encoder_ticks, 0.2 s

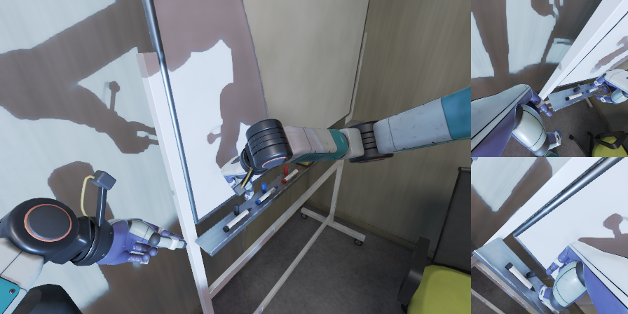R joints 49 29 -65 119 14 -107 59, 476 -81 1068, 5 -26 -96, 100 -1 5, 8, tips 15 28 122, 15 66 123, 6 36 87, -9 31 78, -18 32 70. L joints 53 58 -62 102 102 -58 46, 454 130 1090, -49 -68 -54, -84 20 50, 13, tips 15 -25 122, 15 -70 123, 6 -36 87, -9 -31 79, -18 -33 71. Torso joints 570. Camera 149 247 1419, 64 -62 -47, -72 -69 -7
2606,2375,1310,3401,2209,833,2717,8,15,28,122,15,66,123,6,36,87,-9,31,78,-18,32,70,2647,2705,1342,3208,3204,1385,2574,13,15,-25,122,15,-70,123,6,-36,87,-9,-31,79,-18,-33,71,570

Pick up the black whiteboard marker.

2595,2334,1288,3346,2178,862,2730,8,15,28,122,15,67,123,6,36,87,-9,31,78,-18,32,70,2648,2705,1341,3209,3203,1385,2575,13,15,-25,122,15,-70,123,6,-36,87,-9,-31,78,-18,-33,71,570
